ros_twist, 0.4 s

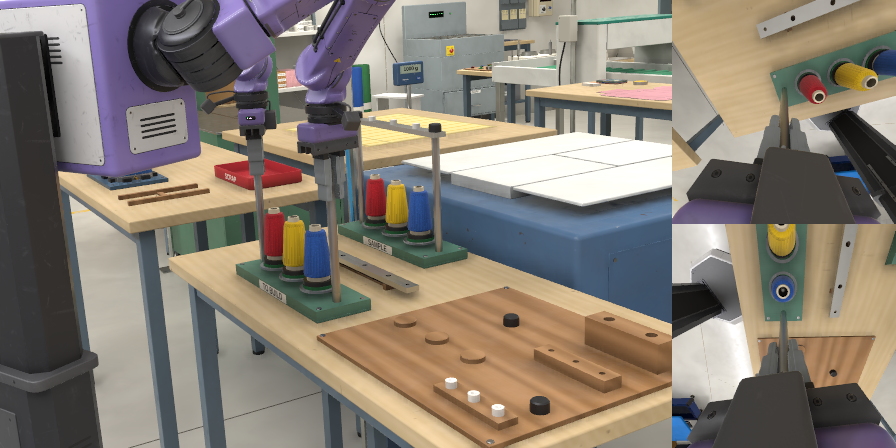R 392 -198 213, 0 0 -100, 96 -27 0, 15. L 524 85 212, 0 0 -100, -80 -60 0, 15. Base. Camera -783 -1089 534, 77 58 -25, 59 -81 -6

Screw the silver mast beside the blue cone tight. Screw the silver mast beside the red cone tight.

right_twist: {linear: {x: -0.002, y: 0.001, z: 0.000}, angular: {x: -0.02, y: 0.00, z: -2.00}}
right_gripper: {position: 0.000}
left_twist: {linear: {x: 0.002, y: 0.000, z: 0.000}, angular: {x: 0.00, y: 0.00, z: -1.96}}
left_gripper: {position: 0.000}
cmd_vel: {linear: {x: 0.000, y: 0.000}, angular: {z: 0.000}}
